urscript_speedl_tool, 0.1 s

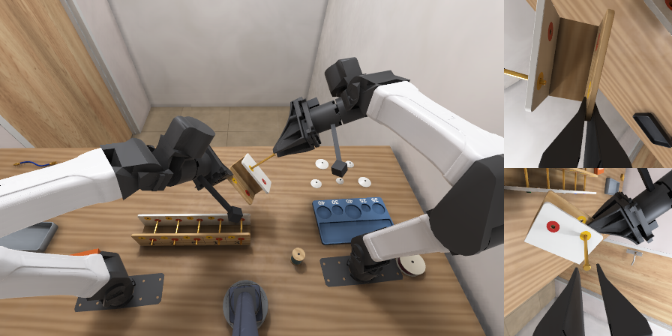R 64 403 364, -88 47 0, -45 -85 -28, 21. L -57 468 346, 33 66 68, -76 61 -22, 5. Camera 639, 0 79 62, 100 0 0

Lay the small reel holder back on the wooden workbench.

speedl(in_tool([0.002, 0.006, 0.007, 0.00, 0.00, 0.00]), a=5) # right
rq_move(184) # right
speedl(in_tool([0.000, 0.000, 0.000, 0.00, 0.00, 0.00]), a=5) # left
rq_move(255) # left
